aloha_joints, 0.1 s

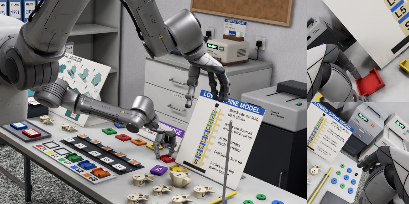R joints 5 139 -23 138 71 -20 68, 487 -427 400, 0 0 -100, 100 0 0, 104, tips 9 -10 133, 25 112 135, 7 113 135, -11 113 131. L joints 50 13 -61 60 19 -56 60, 762 14 17, 0 0 -100, -100 9 0, 24, tips 14 -21 134, 16 -76 136, 7 -47 80, -11 -43 71. Torso joints 813. Base. Camera -470 -1332 782, 62 73 -29, 77 -64 5
[0.879, 0.221, -1.067, 1.053, 0.325, -0.980, 1.048, 0.23, 0.014, -0.021, 0.134, 0.016, -0.076, 0.136, 0.007, -0.047, 0.080, -0.011, -0.043, 0.071, 0.086, 2.420, -0.398, 2.409, 1.232, -0.342, 1.191, 1.00, 0.009, -0.010, 0.133, 0.025, 0.112, 0.135, 0.007, 0.113, 0.135, -0.011, 0.113, 0.131, 0.813, 0.000, 0.000, 0.000]

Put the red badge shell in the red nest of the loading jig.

[0.879, 0.221, -1.067, 1.053, 0.325, -0.980, 1.048, 0.07, 0.015, -0.034, 0.132, 0.017, -0.064, 0.133, 0.007, -0.047, 0.077, -0.011, -0.043, 0.068, 0.086, 2.420, -0.398, 2.409, 1.232, -0.342, 1.191, 1.00, 0.009, -0.010, 0.133, 0.025, 0.112, 0.135, 0.007, 0.113, 0.135, -0.011, 0.113, 0.131, 0.813, 0.000, 0.000, 0.000]
